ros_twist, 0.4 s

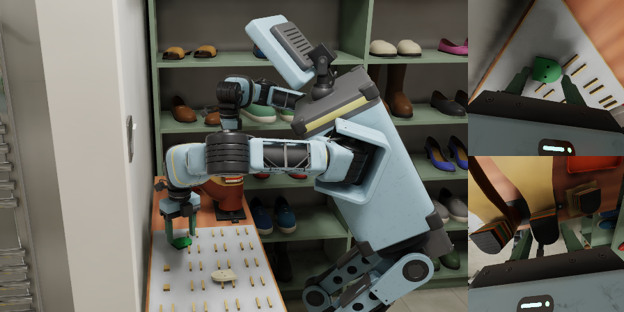R 437 -134 189, 1 0 -100, 28 -96 0, 57. L 518 220 39, 0 0 -100, -69 -73 0, 65. Base. Camera 170 1432 723, 15 -93 -33, -99 -16 0

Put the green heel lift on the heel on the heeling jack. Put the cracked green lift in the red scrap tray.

right_twist: {linear: {x: 0.000, y: 0.001, z: -0.040}, angular: {x: 0.00, y: 0.00, z: 0.00}}
right_gripper: {position: 0.060}
left_twist: {linear: {x: -0.004, y: -0.005, z: -0.038}, angular: {x: -0.02, y: 0.00, z: -0.02}}
left_gripper: {position: 0.065}
cmd_vel: {linear: {x: 0.000, y: 0.000}, angular: {z: 0.000}}
